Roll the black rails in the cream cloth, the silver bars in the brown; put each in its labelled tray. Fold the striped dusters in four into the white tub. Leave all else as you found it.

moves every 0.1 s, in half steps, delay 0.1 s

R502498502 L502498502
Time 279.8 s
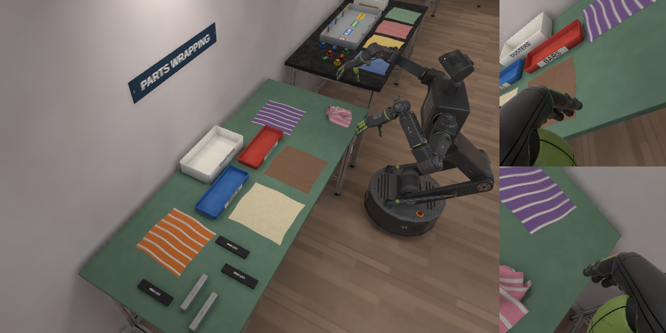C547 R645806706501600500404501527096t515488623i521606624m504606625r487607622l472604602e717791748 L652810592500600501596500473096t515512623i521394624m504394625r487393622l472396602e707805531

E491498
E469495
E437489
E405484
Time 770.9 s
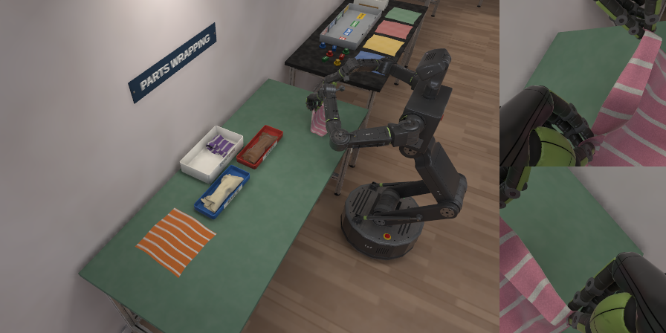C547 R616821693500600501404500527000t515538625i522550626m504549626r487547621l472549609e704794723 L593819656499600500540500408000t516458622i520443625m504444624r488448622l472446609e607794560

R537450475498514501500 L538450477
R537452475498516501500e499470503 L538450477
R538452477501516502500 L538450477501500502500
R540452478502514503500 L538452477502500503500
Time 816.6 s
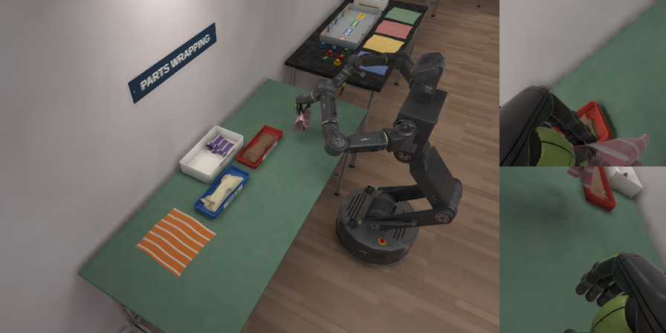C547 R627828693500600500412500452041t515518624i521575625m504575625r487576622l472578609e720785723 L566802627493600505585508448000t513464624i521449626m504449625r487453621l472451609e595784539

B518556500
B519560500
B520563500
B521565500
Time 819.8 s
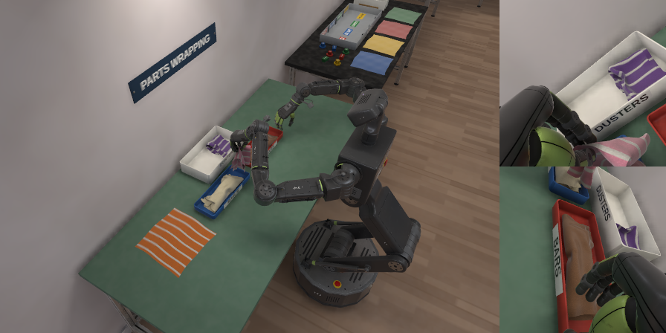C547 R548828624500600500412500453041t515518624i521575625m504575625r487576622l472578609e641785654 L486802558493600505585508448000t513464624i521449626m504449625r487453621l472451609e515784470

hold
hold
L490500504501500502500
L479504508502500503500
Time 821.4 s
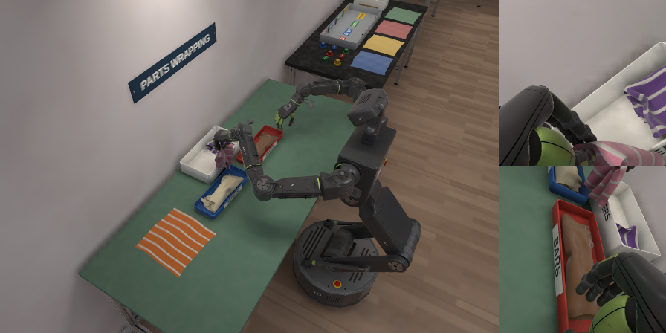C547 R548828624500600500412500453041t515518624i521575625m504575625r487576622l472578609e641785654 L463812571483598511583520448000t513464624i521449626m504449625r487453621l472451609e514790482

L469524519503500505500
L468528517503500505500
L471528518504500507500
L473528517
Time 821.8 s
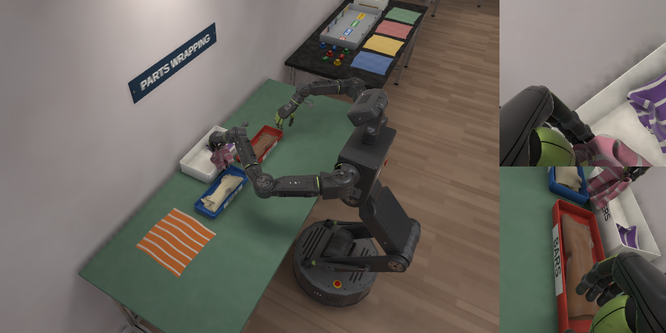C547 R548828624500600500412500453041t515518624i521575625m504575625r487576622l472578609e641785654 L455819576480597512583524449000t513464624i521449626m504449625r487453621l472451609e515792487

L480524513502500503500
L485514507502500503500
L494506501
L499500498501498502500
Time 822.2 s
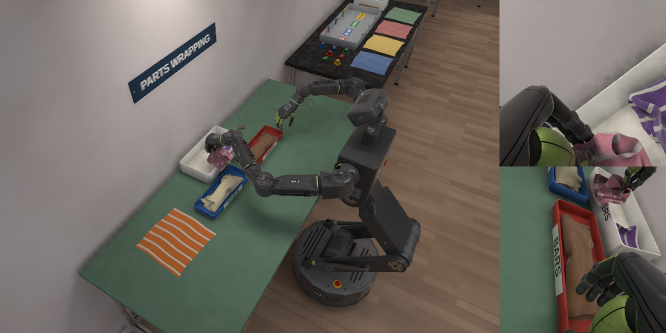C547 R548828624500600500412500453041t515518624i521575625m504575625r487576622l472578609e641785654 L450824579477596514582527449000t513464624i521449626m504449625r487453621l472451609e515795491

hold
hold
hold
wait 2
L502498499498506501500
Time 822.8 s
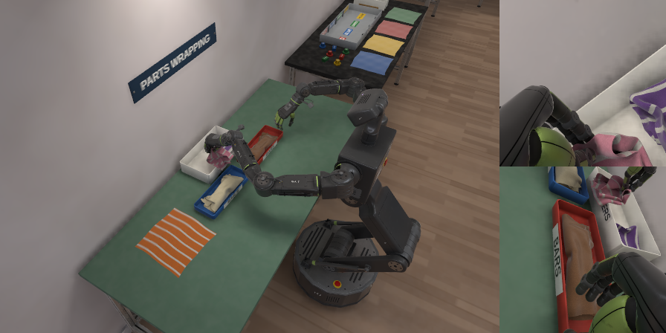C547 R548828624500600500412500453041t515518624i521575625m504575625r487576622l472578609e641785654 L450824579476596514582527450000t513464624i521449626m504449625r487453621l472451609e515795491

L500498500495510503500
L498498501491514505500
L498500501489518505500
L498500501489520505500
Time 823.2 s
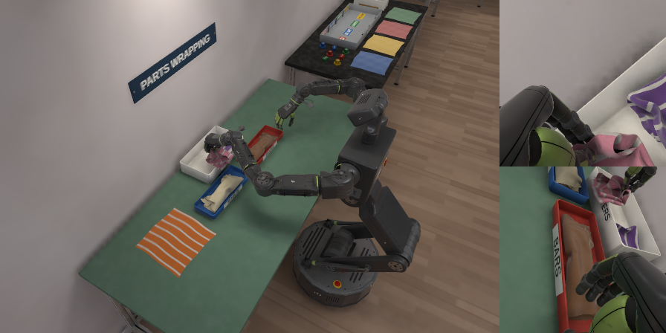C547 R548828624500600500412500453041t515518624i521575625m504575625r487576622l472578609e641785654 L449825580475596512578527443000t513464624i521449626m504449625r487453621l472451609e515795492

L499498503489520505500
L499500503489520505500
L498500501490520506500
L498500501488520507500
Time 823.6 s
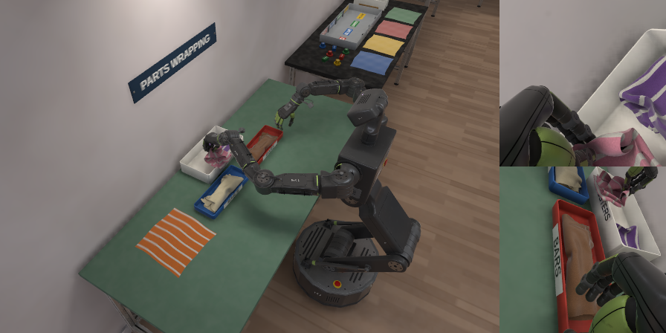C547 R548828624500600500412500453041t515518624i521575625m504575625r487576622l472578609e641785654 L448825580473596507567524430000t513464624i521449626m504449625r487453621l472451609e515793493

L498500501487520506500
L498500501489520505500
L498500501489518505500
L498500501490514504500
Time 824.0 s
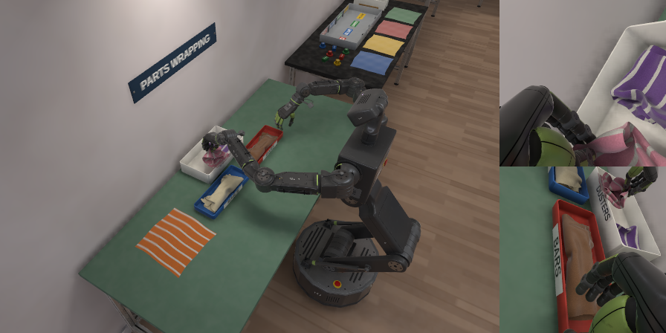C547 R548828624500600500412500453041t515518624i521575625m504575625r487576622l472578609e641785654 L448826581470595502554519418000t513464624i521449626m504449625r487453621l472451609e516792496

L500498500495510503500
L502498499498506501500
hold
hold
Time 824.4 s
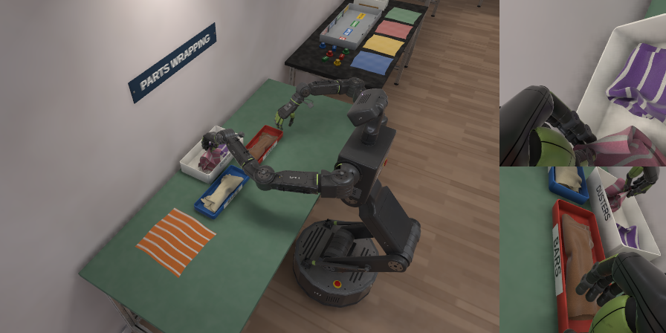C547 R548828624500600500412500453041t515518624i521575625m504575625r487576622l472578609e641785654 L447826581468595500547516413000t513464624i521449626m504449625r487453621l472451609e516792497

hold
hold
hold
hold
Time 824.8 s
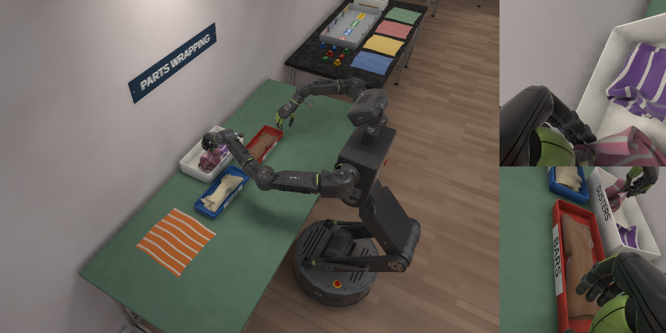C547 R548828624500600500412500453041t515518624i521575625m504575625r487576622l472578609e641785654 L447826581468595500547516413000t513464624i521449626m504449625r487453621l472451609e516792497

hold
hold
L496500500503498501500
L488506503506494501500
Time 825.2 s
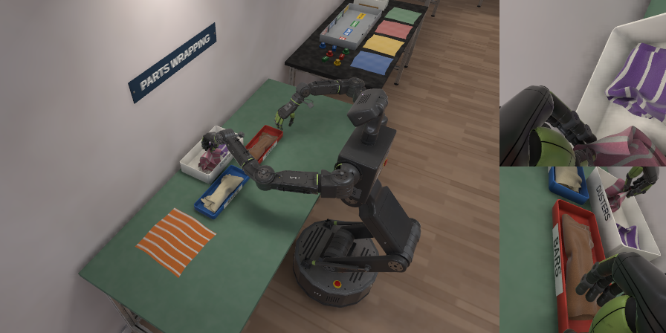C547 R548828624500600500412500453041t515518624i521575625m504575625r487576622l472578609e641785654 L447826581468595500547516413000t513464624i521449626m504449625r487453621l472451609e516792497

L484512505510490501500
L481516507512488500500
L481520507513486499500
L483520506514486501500
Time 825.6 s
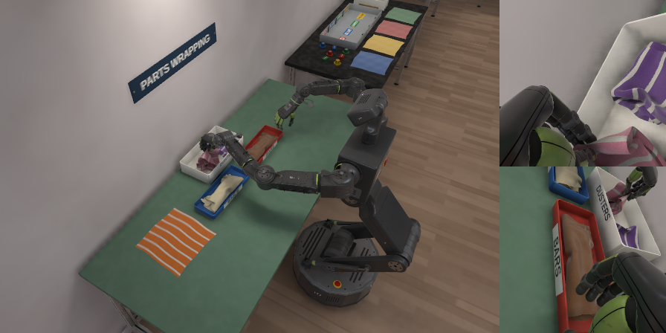C547 R548828624500600500412500453041t515518624i521575625m504575625r487576622l472578609e641785654 L443829583468595504553521418000t513464624i521449626m504449625r487453621l472451609e517794500

L484520505514488501500
L487522506512490500500
L487524506511492498500
L488524503511492498500
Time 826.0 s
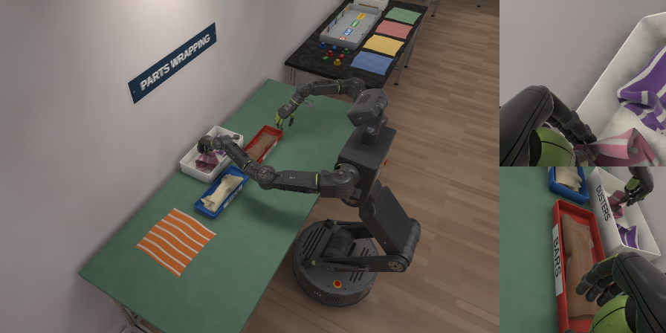C547 R548828624500600500412500453041t515518624i521575625m504575625r487576622l472578609e641785654 L439834585468594511560529425000t513464624i521449626m504449625r487453621l472451609e518797503

L489526502512492497500
L491526501511492498500
L494520501509492499500
L498512501506494499500
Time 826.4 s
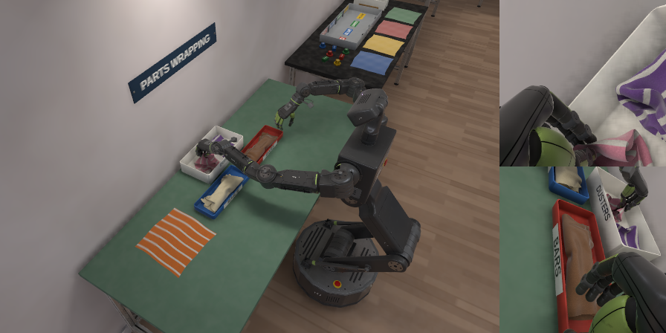C547 R548828624500600500412500453041t515518624i521575625m504575625r487576622l472578609e641785654 L436840586469594517565533432000t513464624i521449626m504449625r487453621l472451609e520800507

L499506498
hold
hold
hold
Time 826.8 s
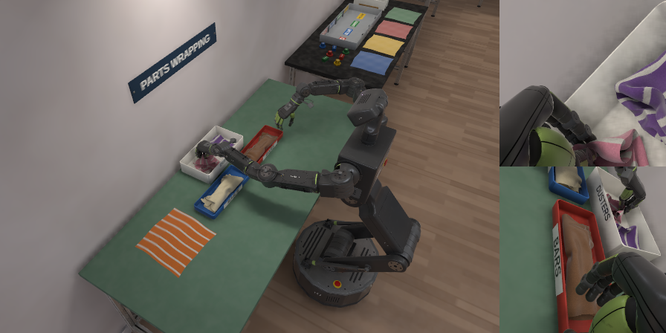C547 R548828624500600500412500453041t515518624i521575625m504575625r487576622l472578609e641785654 L435842587470593518567535434000t513464624i521449626m504449625r487453621l472451609e521801509

hold
hold
hold
L504496495
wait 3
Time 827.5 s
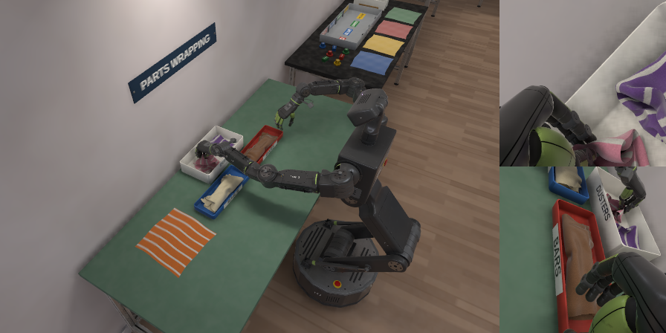C547 R548828624500600500412500453041t515518624i521575625m504575625r487576622l472578609e641785654 L436842587469593518567535434000t513464624i521449626m504449625r487453621l472451609e520801508

L503500498t503484494i499508496m500503498r500498501l500498500
L503502498t503496498i500497500m499494500r499488501l498492501
L503504498t502510499i500484500m499483500r498475502l499481501
L503502498t502516500i499480500m500486499r499477500l500479500
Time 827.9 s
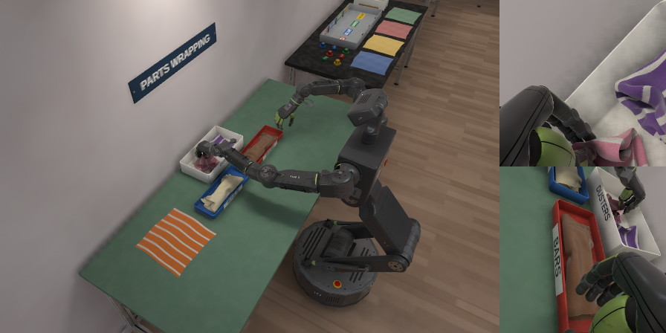C547 R548828624500600500412500453041t515518624i521575625m504575625r487576622l472578609e641785654 L436843587469593518567535434004t515463623i522445626m504442625r486442623l471443610e521801509

L503500498t500517501i499482499m500485500r501486499
L503500498503500501500t500509501i500491500r502495498l501492499
Li500497500l501496499
Lm500499500l501498500
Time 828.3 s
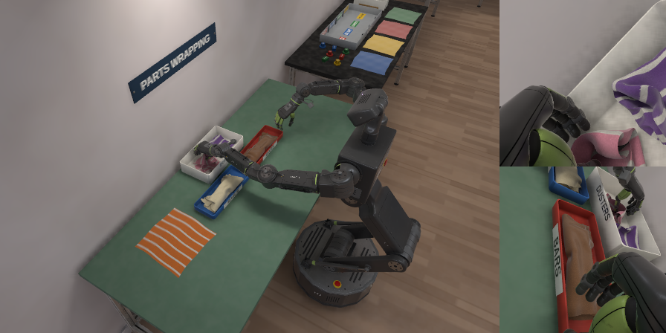C547 R548828624500600500412500453041t515518624i521575625m504575625r487576622l472578609e641785654 L436844587469593519567535435035t515479624i521428625m504428625r487428622l472427609e521802508

hold
L502496499
hold
L502494499
hold
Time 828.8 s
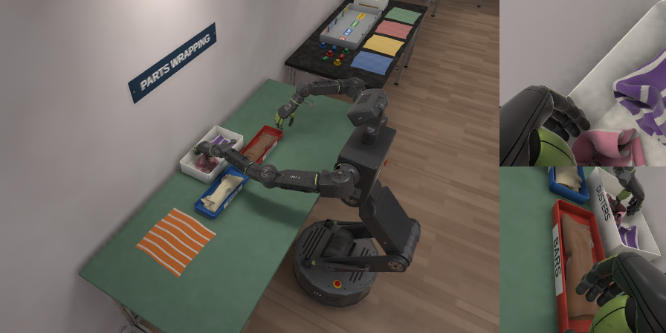C547 R548828624500600500412500453041t515518624i521575625m504575625r487576622l472578609e641785654 L436844587469593519567536435036t515479624i521428626m504428625r488427621l473426609e521802509

hold
hold
L504484495
L504470495
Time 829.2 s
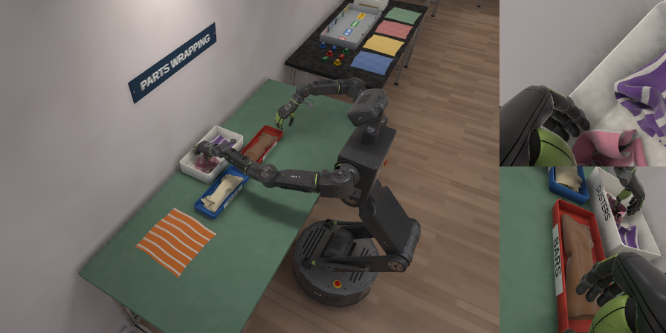C547 R548828624500600500412500453041t515518624i521575625m504575625r487576622l472578609e641785654 L436843587469593519567535435036t515479624i521428626m504428625r488427621l473426609e521802509

L506456494e489478486
L509450495
L509448492499500498500
L511452491497500495500
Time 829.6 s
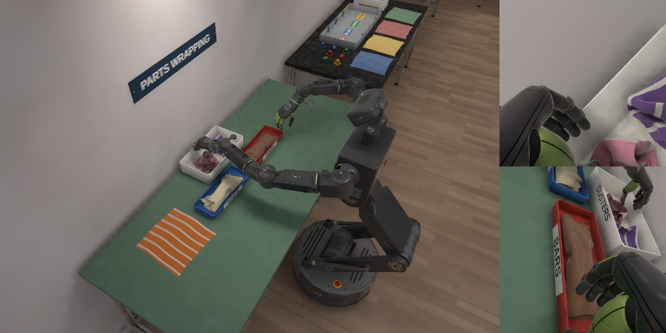C547 R548828624500600500412500453041t515518624i521575625m504575625r487576622l472578609e641785654 L436834587469593519567535435036t515479624i521428626m504428625r488427621l473426609e519798505

L513452490495498491500
L517456485494496487500
L521458480495496484500
L527460474493496485500
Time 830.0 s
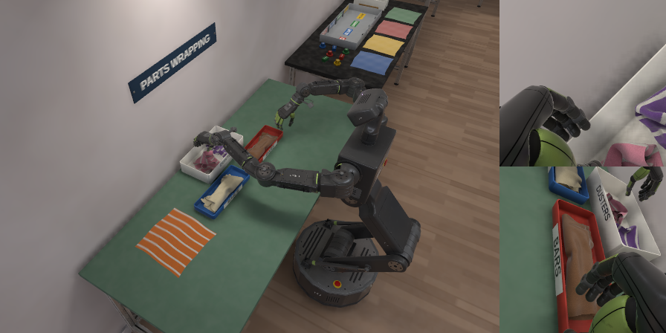C547 R548828624500600500412500453041t515518624i521575625m504575625r487576622l472578609e641785654 L439824584476596515571528435036t515479624i521428626m504428625r488427621l473426609e517793503

L532462471493496485500
L533466470493496485500
L529474475495496489500
L521484480496498490500
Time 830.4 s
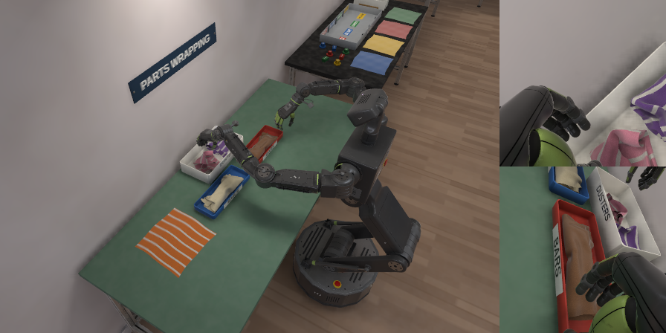C547 R548828624500600500412500453041t515518624i521575625m504575625r487576622l472578609e641785654 L446817578486599510575517436036t515479624i521428626m504428625r488427621l473426609e516788497

L512490488
hold
L502498499
hold
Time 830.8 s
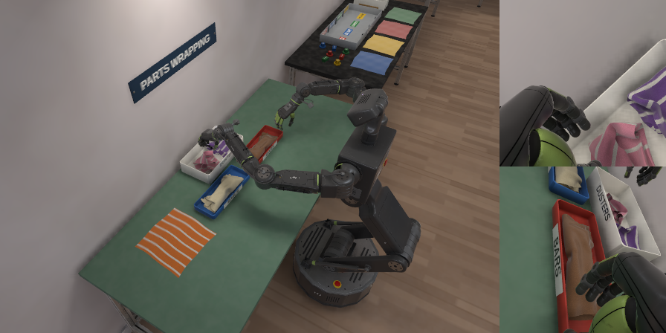C547 R548828624500600500412500453041t515518624i521575625m504575625r487576622l472578609e641785654 L448816576489599509576514436036t515479624i521428626m504428625r488427621l473426609e515787495

L502500499
L495512496500496500500
L488530491500494500500
L483544487500492500500e500512504
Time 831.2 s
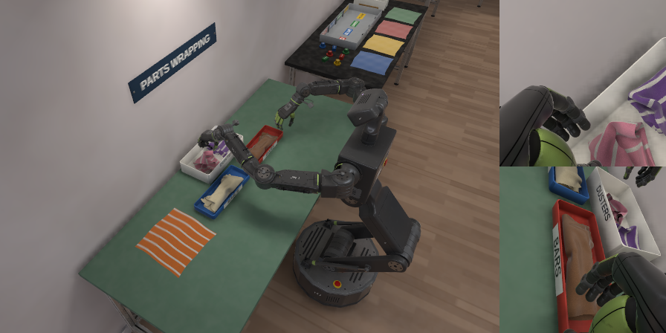C547 R548828624500600500412500453041t515518624i521575625m504575625r487576622l472578609e641785654 L447819576489599508577514438036t515479624i521428626m504428625r488427621l473426609e515789496

L480554486500488500500
L480554486499486498500
L485550491499488498500
L491544494500490500500
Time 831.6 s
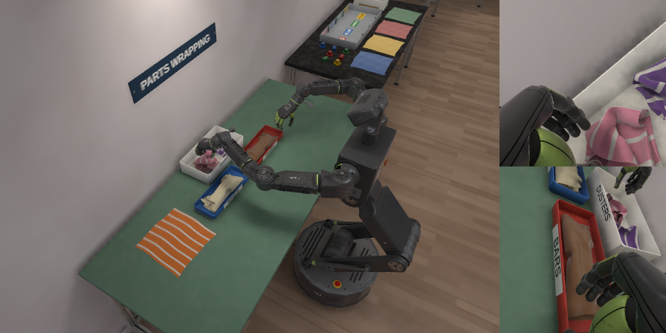C547 R548828624500600500412500453041t515518624i521575625m504575625r487576622l472578609e641785654 L443830574490599507582512444036t515479624i521428626m504428625r488427621l473426609e516791497

L498540497500492500500
L501536497
L502532496
L503530498
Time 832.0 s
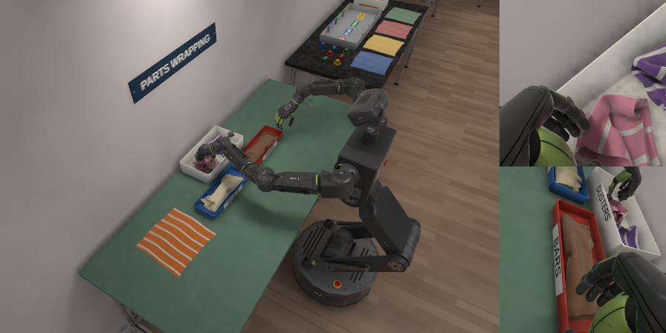C547 R548828624500600500412500453041t515518624i521575625m504575625r487576622l472578609e641785654 L442839573490599506585512448036t515479624i521428626m504428625r488427621l473426609e517796499

L502530499
L501526497
L503520498
L503514498
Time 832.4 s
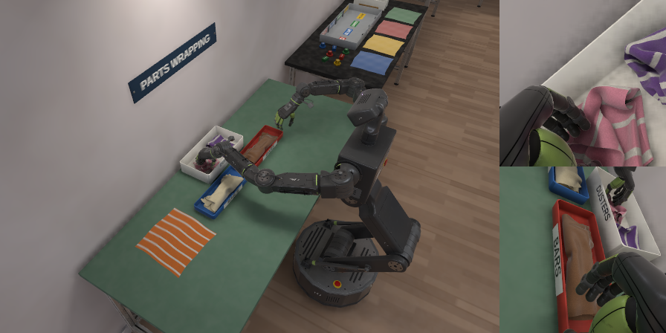C547 R548828624500600500412500453041t515518624i521575625m504575625r487576622l472578609e641785654 L442846573490599506585512448036t515479624i521428626m504428625r488427621l473426609e517799499

L502506499
L502502499
hold
hold
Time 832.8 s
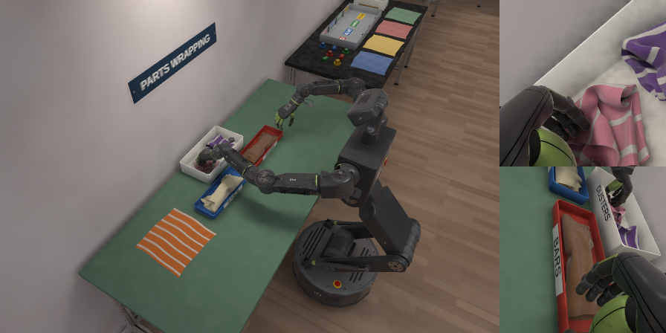C547 R548828624500600500412500453041t515518624i521575625m504575625r487576622l472578609e641785654 L442847573490599506585512448036t515479624i521428625m504428625r488427621l473426609e518800499

hold
hold
Li500501500
L502500499
hold
Lt500499500
hold
Li501500500
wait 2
L501500497
